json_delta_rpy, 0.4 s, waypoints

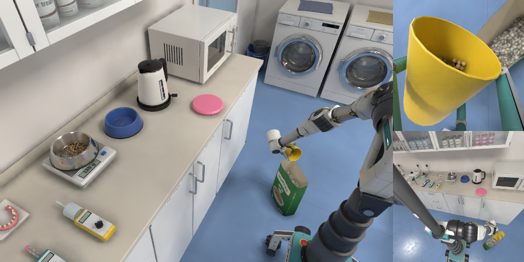R 266 -621 423, -44 -41 -80, 50 63 -60, 47, tips 0 -69 201, 11 6 200, 1 8 197. Base. Camera 367 770 1798, 28 -68 -68, -92 -39 1

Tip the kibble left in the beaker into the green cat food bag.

{"arm": {"position": {"x": 0.4, "y": -0.1, "z": 0.3}, "rotation": {"roll": -0.1, "pitch": -0.1, "yaw": 0.0}, "grip": 0.18, "thumb": {"thumb_x": 0.0, "thumb_y": 17.1, "thumb_z": 1.7}, "index": {"index_x": -2.1, "index_y": -7.7, "index_z": -1.6}, "middle": {"middle_x": 6.2, "middle_y": -16.6, "middle_z": -4.7}}, "base": {"forward": 0.0, "left": -0.2, "turn_left": 0.0}}
